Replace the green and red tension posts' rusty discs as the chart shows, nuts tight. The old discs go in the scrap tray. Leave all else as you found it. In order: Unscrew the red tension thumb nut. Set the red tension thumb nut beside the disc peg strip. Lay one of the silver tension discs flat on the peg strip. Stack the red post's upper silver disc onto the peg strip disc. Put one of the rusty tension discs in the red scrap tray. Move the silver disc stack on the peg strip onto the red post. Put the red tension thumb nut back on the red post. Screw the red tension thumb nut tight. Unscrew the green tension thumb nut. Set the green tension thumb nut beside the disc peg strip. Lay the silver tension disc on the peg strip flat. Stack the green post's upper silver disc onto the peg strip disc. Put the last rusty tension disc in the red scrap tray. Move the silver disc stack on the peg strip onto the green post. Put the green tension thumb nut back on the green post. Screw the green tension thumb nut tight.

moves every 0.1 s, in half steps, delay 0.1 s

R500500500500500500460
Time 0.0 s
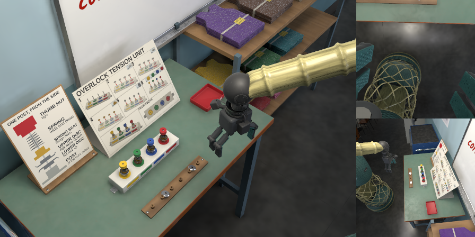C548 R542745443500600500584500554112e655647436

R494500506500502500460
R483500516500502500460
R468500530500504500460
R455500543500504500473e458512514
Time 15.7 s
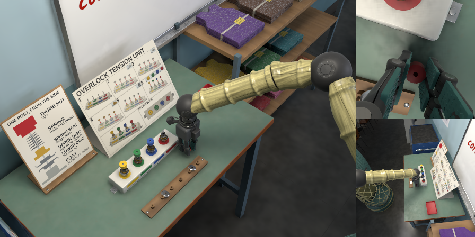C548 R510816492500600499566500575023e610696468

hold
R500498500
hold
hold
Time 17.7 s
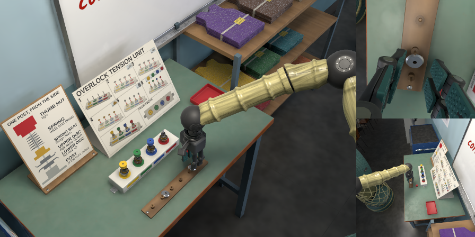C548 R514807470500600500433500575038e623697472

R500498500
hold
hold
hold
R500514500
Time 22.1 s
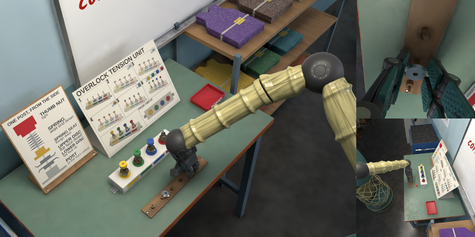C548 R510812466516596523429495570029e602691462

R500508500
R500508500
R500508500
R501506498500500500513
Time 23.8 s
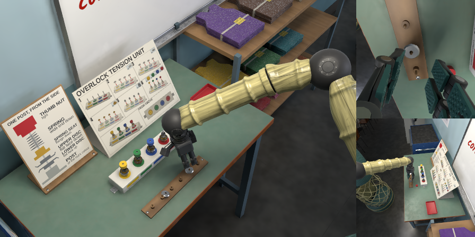C548 R508797469518598510468496595042e606687461

R445466575496542505500e470526501
R441480580498542508500e461536503
R445490577500542508500e458538501
R448500572501542509500e458540500
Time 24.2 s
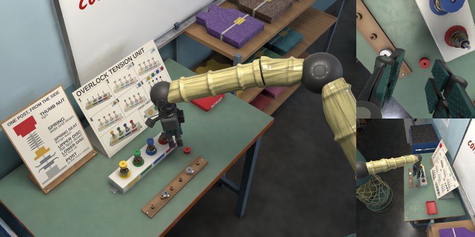C548 R497788485515599501501498600042e600692461

R456512560501542509500e465538499
R467522544502540507500e473532500
R482538526504540508500e488524505
R493550510503542509500
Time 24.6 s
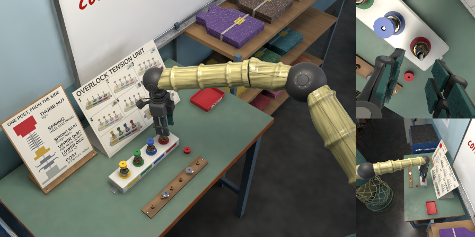C548 R487790498510599497532499595042e591700461

R499558502504542508500
R500558500504542508500
R498546499506542508500
R500530500504538508500
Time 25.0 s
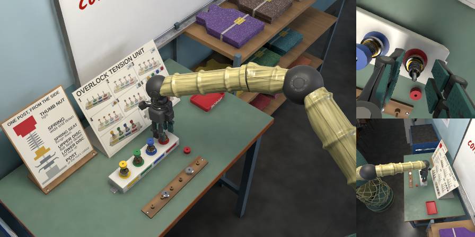C548 R486802500503600498561500580042e591703462

R501512498503524505500
hold
hold
hold
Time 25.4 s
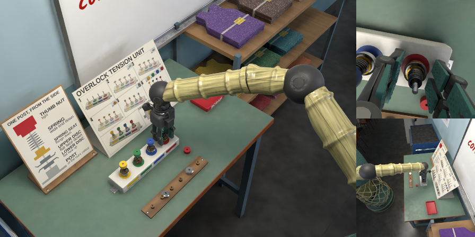C548 R486806499500600500575500567042e591702462

R500498500500494500484e505506506
R500496500500488500500
R500496500500486500500
R500494500500486500500
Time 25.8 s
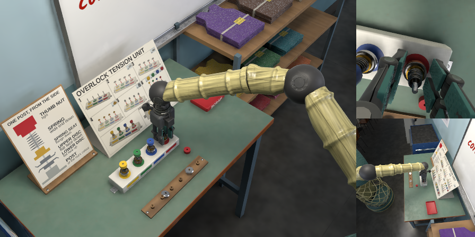C548 R486805500500600500571500570030e592702463

R500494500500486500500
R500496500500486500500
R500496500500486500500
R501494498500488500500
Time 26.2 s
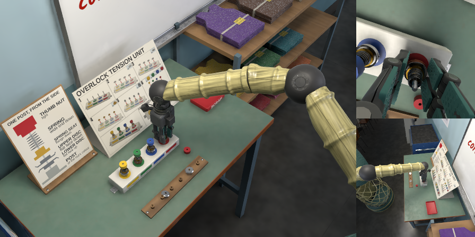C548 R486805500500600500564501577029e592703463

R501490498500492500500
R500486500
R500482500
R500480500
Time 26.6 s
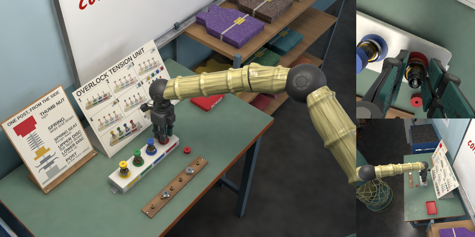C548 R486803500500600499559501581029e593702463

R500486500
hold
hold
R500488500
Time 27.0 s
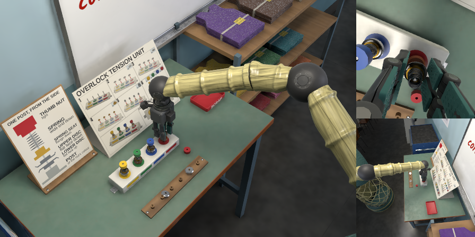C548 R486800500500600499559501581029e593701463

R501472498e503488497
R501456498e508484496
R503452497e510480495
R510456487e516470495
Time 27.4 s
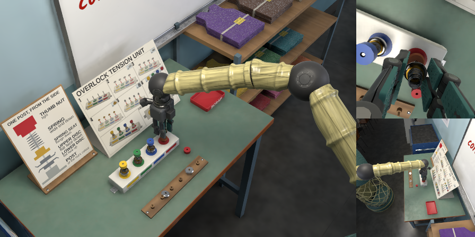C548 R486795499500600499559501581029e594699462

R522464469e527460494
R537474449e542452494
R550486434e552450495
R557498424e554450494
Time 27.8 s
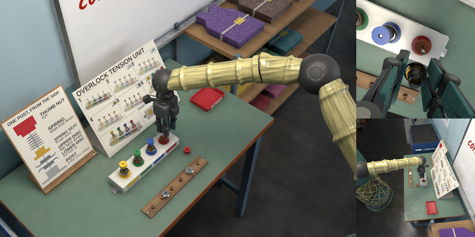C548 R491787493500600500559501581029e601690461

R563506419e553452491
R560518420e547460492
R556528427e535472494
R543538444e520488498
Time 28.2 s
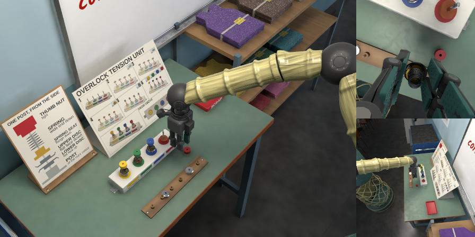C548 R504788476499600500559500581029e612679459

R528542463e506500502
R515540479e496508505
R504530493e492510506
R501516498e495508503
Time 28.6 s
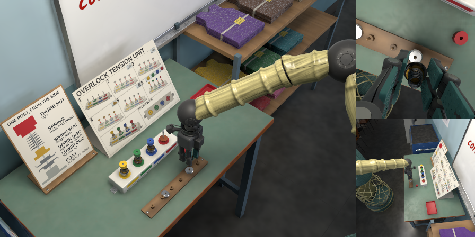C548 R511797467499600500559501581029e615678459

Re497504501
hold
hold
hold
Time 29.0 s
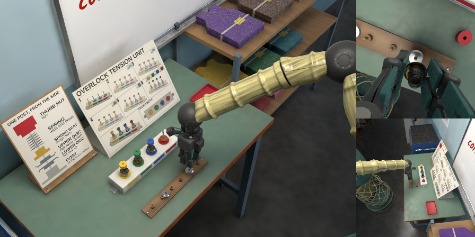C548 R511799467500600499559501581029e614679459

R501510498
R501522498
R500536500
R501544503e485522508
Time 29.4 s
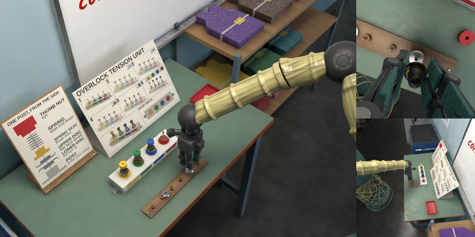C548 R511801467500600499559501581029e613680459

R502544501e486522510
R500536500502500501500e487518507
R500522500
R499516497
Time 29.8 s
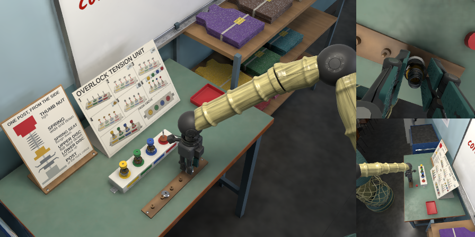C548 R511810467500600500559500581029e610684461

R499512497
R500510500500500500513
R500504500
hold
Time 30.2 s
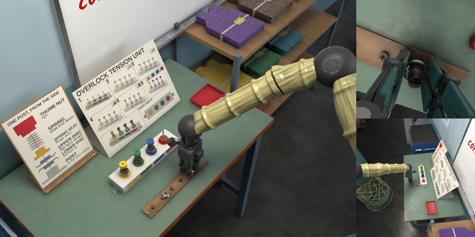C548 R511813467500600500559500581031e609685461

hold
R500500500
hold
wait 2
R501486498500502500500
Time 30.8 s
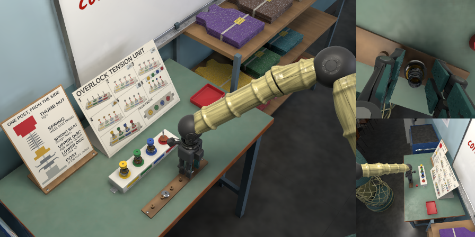C548 R511814467500600500559500581042e609685461

R500470500
R500452500500502500500
R497440501500504500500e519476493
R490428512e519480493
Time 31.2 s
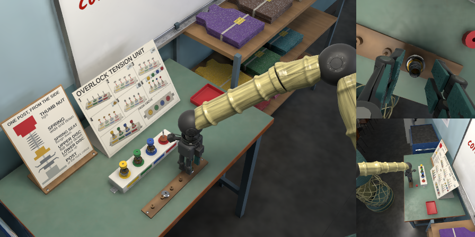C548 R511806467499600500560500580042e611682460

R480428525e510486495
R464438547499502497500e492502498
R448450565500504500500e474518502
R441470576500504500500e460532506
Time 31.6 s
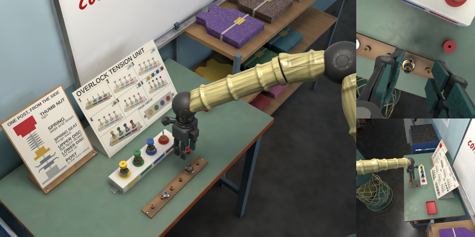C548 R505791475500600500562500579042e613679459

R438482579e450542507
R439492575500502500500e446548506
R445502569502504501500e446548504
R455514555e453546504
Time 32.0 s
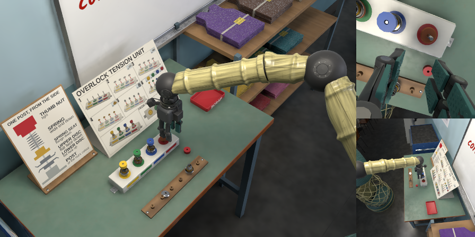C548 R492788492500600499563501577042e603688461

R469524540502502501500
R482540524502502501500
R493554508502502501500
R498562499502504501500
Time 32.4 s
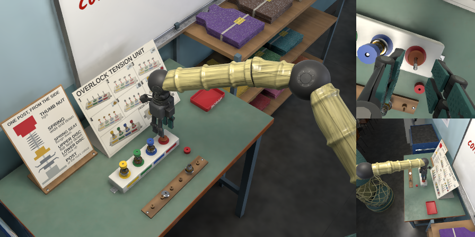C548 R486794500500600499565500576042e594697461

R500560500
R500546500
R500530500500502500500e501520509
R501514498e503510505
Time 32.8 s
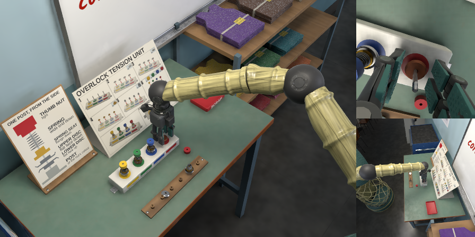C548 R486806499500600500566500575042e592702462

hold
hold
R500498500500500500484
hold
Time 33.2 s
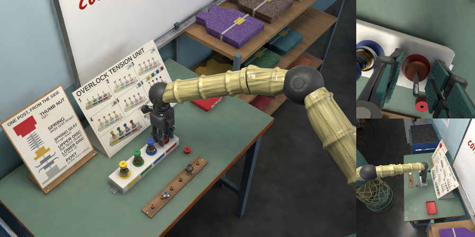C548 R486807499500600500567500575042e592704463

hold
hold
hold
hold
R500486500
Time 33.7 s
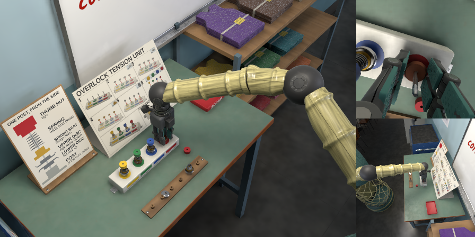C548 R486807499500600500567500575029e592704463

R500472500
R500454500500502500500
R500442500
R500440500e512478495
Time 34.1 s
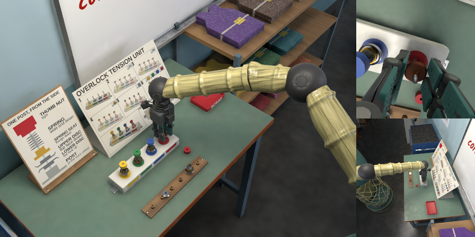C548 R486799500500600500567500574029e592701462

R503446503
R513458519500500500500
R525470535
R540480554
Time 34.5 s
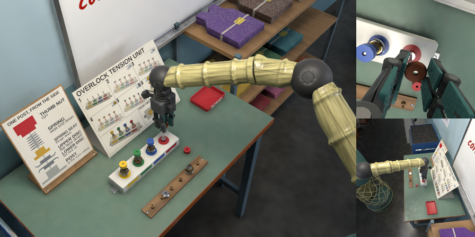C548 R488789502500600500567500574029e595696461

R551488572
R556494582500502500500e538518526
R560500584
R559500586
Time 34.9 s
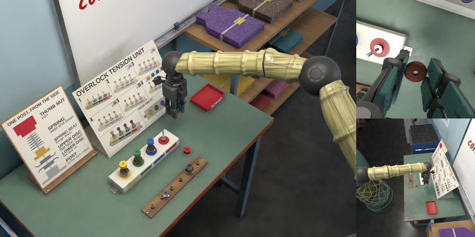C548 R499786518500600500568500574029e602697466

R560500584
R560500584e529524522
R559500586e527528521
R559502586e521532519
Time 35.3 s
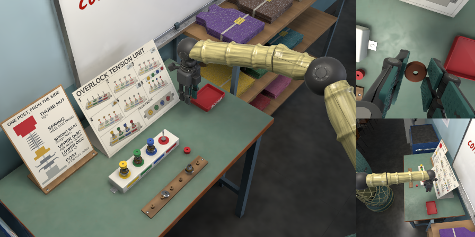C548 R512786537500600499568500574029e609702470

R561506586
R559510586502502501500
R558516583
R553526577
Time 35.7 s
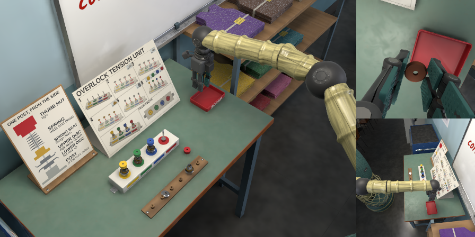C548 R526788556500600499568501573029e613710475

R549536570
R538544554
R525546535
R511540518503502499500
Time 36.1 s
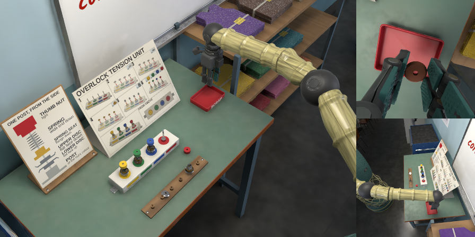C548 R536797570499600499568501573029e612721478

R503528505
R500512500e505510504
hold
hold
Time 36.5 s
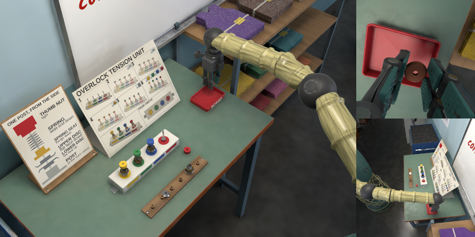C548 R537802572500600500569500572029e611725479

hold
hold
hold
R499498497
hold
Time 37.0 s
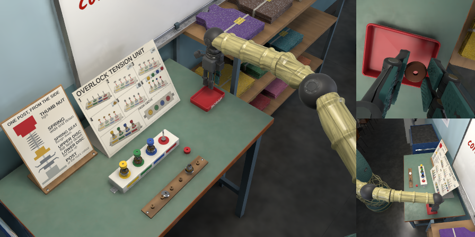C548 R537802572500600500569500572029e611726479

hold
hold
R498510499500498500500
R496522501
R491536501500498500500
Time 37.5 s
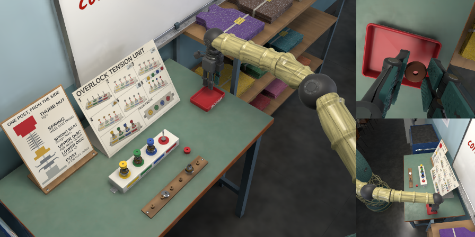C548 R536803571500600500568500573029e611726479

R489544503500498500500
R493548502500498500500
R496546499
R499534497500498500500
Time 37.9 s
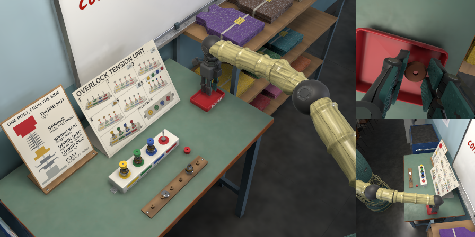C548 R535813572500600500567500574029e608733479

R501522498500498500510
R500510500502498501508
hold
hold
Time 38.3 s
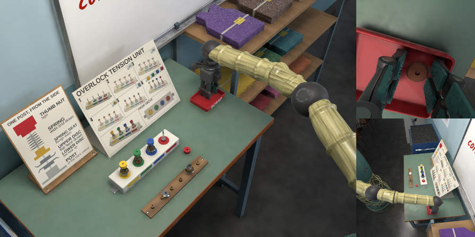C548 R535818572500600500566500575037e608735479

hold
hold
R498484499
R499470497
R499454496
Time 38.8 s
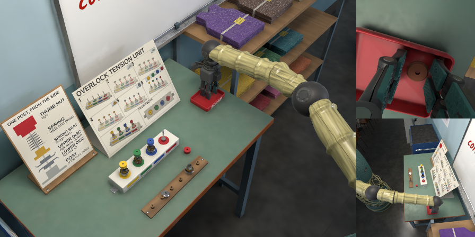C548 R535817572500600500566500575037e608734479

R499446489
R492442470e525450501
R488450446498500499505
R484462424
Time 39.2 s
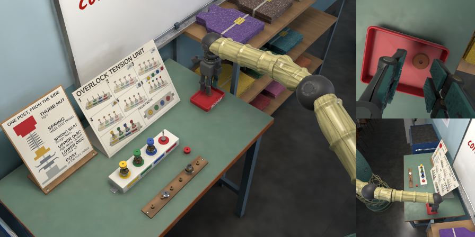C548 R534806569500600500566500575037e611726479

R477472405
R476484396
R476490396
R478496397e523452488
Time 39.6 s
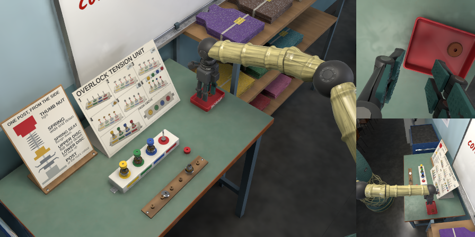C548 R530800550500600500566500575042e620709476

R478498397e519458487
R476500396e509460484
R474500395e503460482
R476500396e499462483
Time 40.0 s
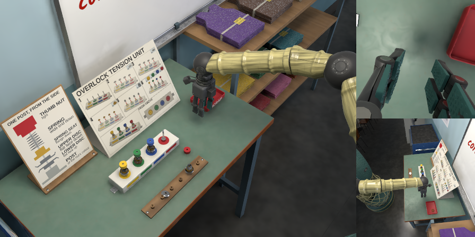C548 R525799527500600500566500575042e624698473

R478500397e495464482
R476500396e490466478
R474502395e484468478
R475500398e482468478
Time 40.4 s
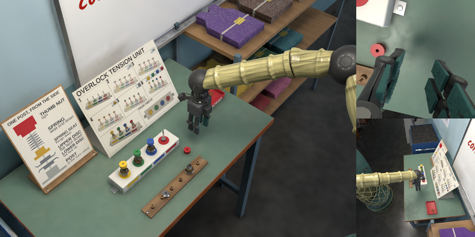C548 R520799505500600500566500575042e622690468

R477500399e480470477
R477500400e476472476
R477500405e476474476
R481502419e477480478
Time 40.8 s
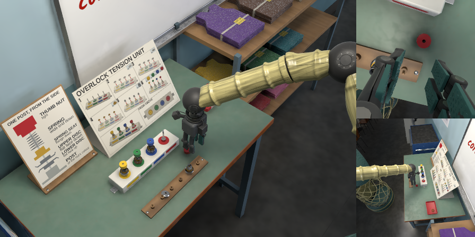C548 R514799482500600500567500575042e618682463

R487508435e480488483
R490512459e484496491
R494514479e488502498
R499510491e496504501
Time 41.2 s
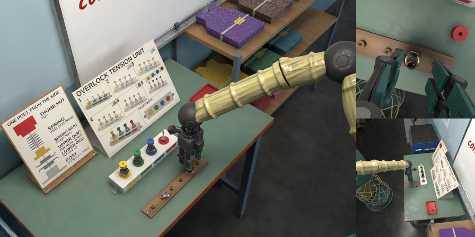C548 R511801468500600500566500575042e613679459

R499504496e499502502
Re499502502
hold
hold
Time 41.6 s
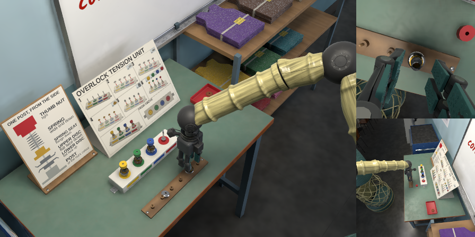C548 R511802467500600500566500575042e612679459

hold
R502500501
R501500503
hold
R500500500
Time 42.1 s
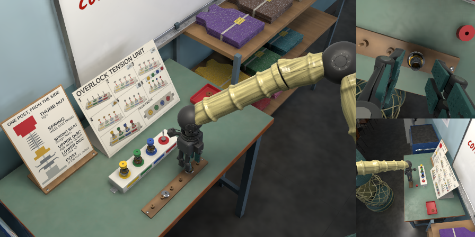C548 R511802467500600500566500575042e612680459

hold
hold
R500514500
R500530500
R499546497
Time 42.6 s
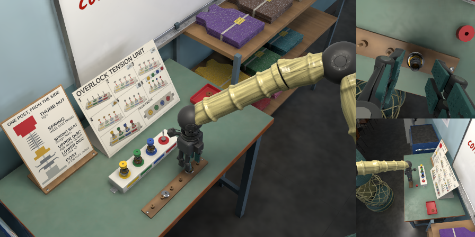C548 R511803467500600500566500575042e612680459

R499552497e482524509
R501544498e487522508
R500530500e490514505
R500514500e495508503
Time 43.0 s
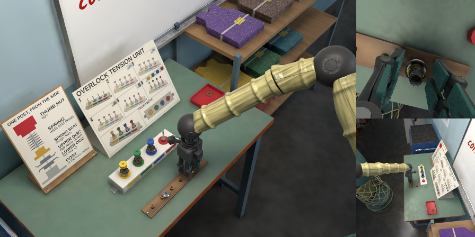C548 R511813467500600499566500575042e608685461

R500504500e500502500
hold
R500498500502502501484
hold
